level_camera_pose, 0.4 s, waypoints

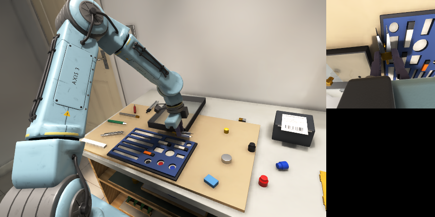R 18 431 604, 13 99 -5, -38 0 -93, 23. Base. Camera 499, -6 48 88, 99 12 0
R505608401513599495462500407023 B500500500

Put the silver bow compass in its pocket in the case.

R497611400513599493451500413000
